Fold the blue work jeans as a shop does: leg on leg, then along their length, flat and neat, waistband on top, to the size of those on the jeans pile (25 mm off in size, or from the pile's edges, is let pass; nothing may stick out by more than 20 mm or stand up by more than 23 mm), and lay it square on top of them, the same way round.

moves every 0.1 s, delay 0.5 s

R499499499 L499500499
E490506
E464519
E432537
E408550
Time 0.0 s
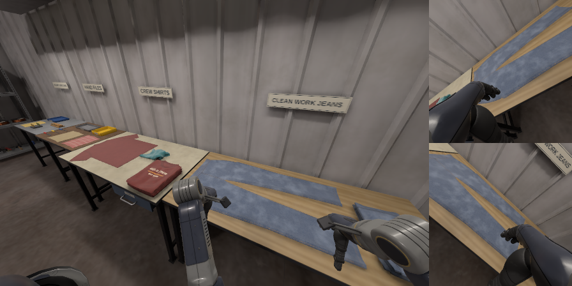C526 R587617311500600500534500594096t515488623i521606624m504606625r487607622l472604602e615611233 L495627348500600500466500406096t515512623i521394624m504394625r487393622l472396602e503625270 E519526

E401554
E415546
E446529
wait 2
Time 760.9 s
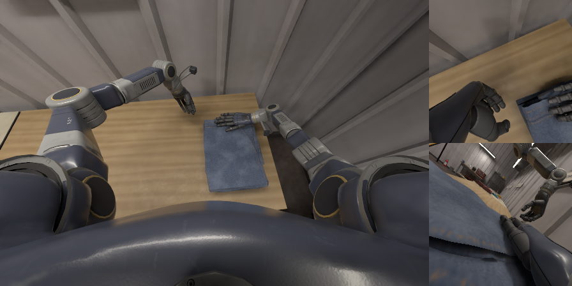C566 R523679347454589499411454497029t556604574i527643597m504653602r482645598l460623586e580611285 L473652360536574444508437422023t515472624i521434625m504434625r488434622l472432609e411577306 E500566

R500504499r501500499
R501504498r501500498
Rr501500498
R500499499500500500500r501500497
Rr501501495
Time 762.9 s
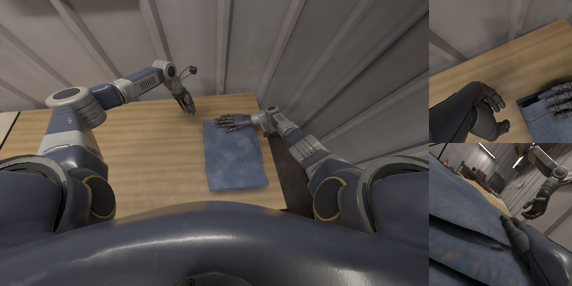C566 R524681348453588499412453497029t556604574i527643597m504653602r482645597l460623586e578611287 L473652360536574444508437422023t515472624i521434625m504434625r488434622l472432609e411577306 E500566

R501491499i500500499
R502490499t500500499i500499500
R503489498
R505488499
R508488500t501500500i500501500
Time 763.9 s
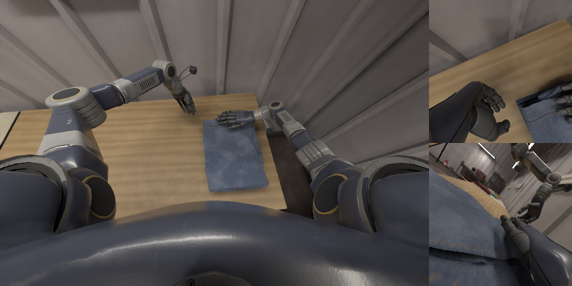C566 R527671348453588499412453498030t556604574i527644596m504653602r482645597l460623586e583611283 L473652360536574444508437422023t515472624i521434625m504434625r488434622l472432609e411577306 E500566

hold
R505498497500501500500
R511498496501502500500
R517497495501503499500e510499492
R522497493501503499500e512498490
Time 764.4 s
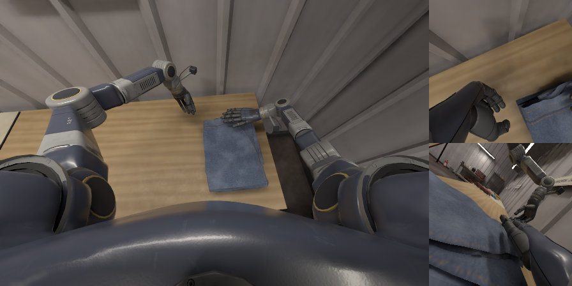C566 R531669348453588499412453498030t556604574i527644597m504653602r482645597l460623586e585610282 L473652360536574444508437422023t515472624i521434625m504434625r488434622l472432609e411577306 E500566

R526497493502504500500e512500487
R528497492502504500500
R529497492501505499500
R529498493502505499500
R529498493502505499500
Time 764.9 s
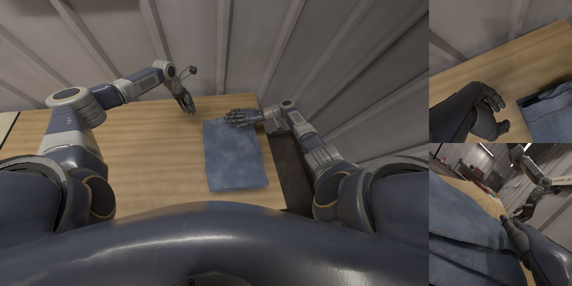C566 R540669346454589503411454501030t556604574i527644597m504653602r482645597l460623586e590610277 L473652360536574444508437422023t515472624i521434625m504434625r488434622l472432609e411577306 E500566

R529498494502505499500
R530499496503505499500
R530500498504505499500
R529501501506506499500e507496495
R528503503507506499500
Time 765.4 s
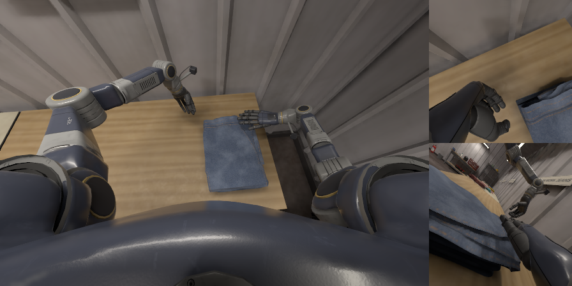C566 R555668344456589510411455507030t556604574i527644597m504653602r482645597l460623586e595612268 L473652360536574444508437422023t515472624i521434625m504434625r488434622l472432609e411577306 E500566

R524506503507505500500
R519508502507505500500
R512508500506504500500
R506506499505502499500
R502503499
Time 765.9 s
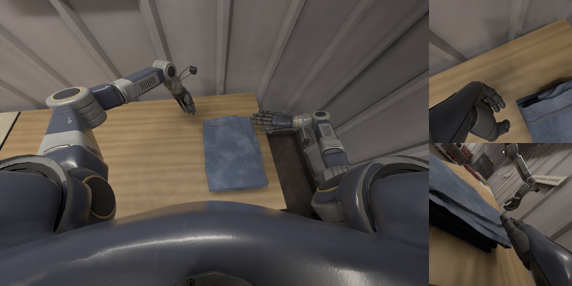C566 R573669344459588525412455513030t556604574i527644597m504653602r482645597l460623586e598611263 L472652360536574444508437422023t515472624i521434625m504434625r488434622l472432609e411578306 E500566

R500500499501500500500
hold
hold
hold
L496496495t500509500i500492500m500492500r500491500l500491500
